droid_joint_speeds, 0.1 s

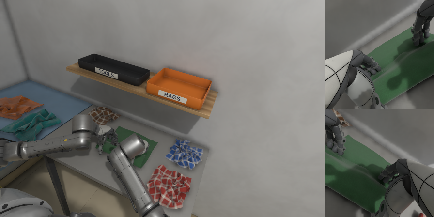R joints 27 25 -48 108 9 -79 60, 606 -80 24, 0 10 -99, 100 4 0, 91, tips 10 -3 134, 25 105 135, 7 105 135, -12 105 131. L joints 26 23 -47 108 8 -80 58, 601 77 24, -1 -10 -99, -100 3 0, 91, tips 10 3 134, 25 -104 135, 7 -104 135, -12 -105 132. Torso joints 761. Base. Camera 62 -352 752, 78 25 -57, 38 -91 13

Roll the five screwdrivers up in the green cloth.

[0.00, 0.00, 0.00, -0.02, 0.00, 0.02, 0.00, 0.13, 0.000, 0.000, 0.000, 0.000, 0.000, 0.000, 0.000, 0.000, 0.000, 0.000, 0.000, 0.000, -0.01, 0.00, 0.00, -0.01, -0.01, 0.01, 0.00, 0.13, 0.000, 0.000, 0.000, 0.000, 0.000, 0.000, 0.000, 0.000, 0.000, 0.000, 0.000, 0.000, 0.000, 0.000, 0.000, 0.00]
